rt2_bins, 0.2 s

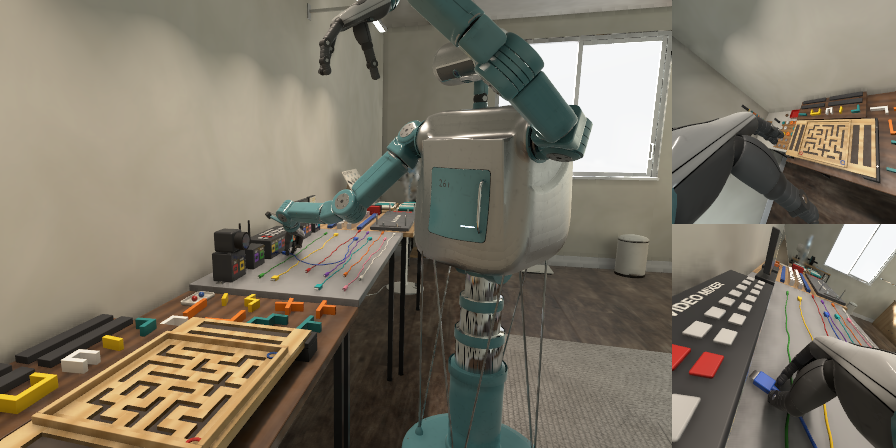R 244 -739 14, 14 -29 -95, -94 -34 -3, 4, tips 16 32 124, 16 59 124, 7 43 71. L 559 100 574, 0 0 -100, -100 0 0, 96, tips 15 12 123, 21 -106 124, 4 -106 125. Base. Camera 1066 794 436, -55 -81 -18, -83 56 0

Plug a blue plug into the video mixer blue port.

0 129 128 128 132 118 120 231 128 128 128 128 128 128 128 128 128 128 128 128 128 128 128 0 128 128 128 128 128 128 128 128 128 128 128 128
